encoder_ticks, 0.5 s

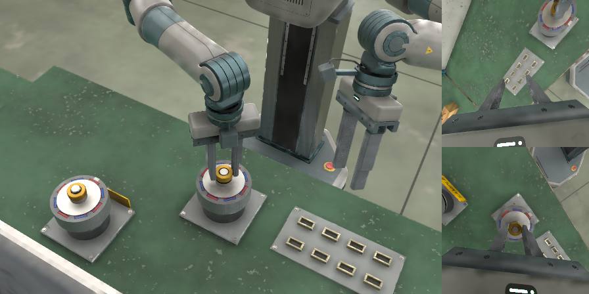R joints 91 -9 -83 59 -93 96 -158, 648 163 133, 0 0 -100, -72 69 0, 37. L joints 97 64 -78 116 82 -98 8, 586 398 227, 32 10 -94, -62 -73 -28, 60. Torso joints 684. Camera 1182 503 936, -55 -36 -75, -55 84 0
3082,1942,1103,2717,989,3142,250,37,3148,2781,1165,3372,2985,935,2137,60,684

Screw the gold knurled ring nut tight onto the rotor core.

3078,1939,1101,2711,987,3139,282,27,3147,2781,1164,3370,2984,935,2136,60,684
